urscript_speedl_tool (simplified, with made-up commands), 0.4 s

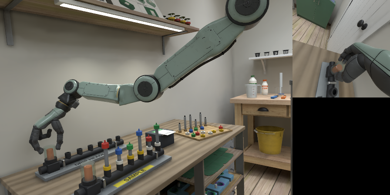R -417 262 845, 0 100 0, -90 0 -43, 44, tips 19 24 149, 31 87 150, 8 87 150, -13 49 80. Base. Camera 378, -1 10 100, 100 6 0

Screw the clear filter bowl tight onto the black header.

speedl(in_tool([0.000, -0.001, 0.000, 0.00, 0.00, 0.14]), a=5)
rq_move(170)
set_thumb([0.000, -0.007, 0.000])
set_index([0.000, -0.016, 0.000])
set_middle([0.000, -0.011, -0.001])
set_ring([0.000, 0.000, 0.000])
set_base([0.000, 0.000, 0.000])
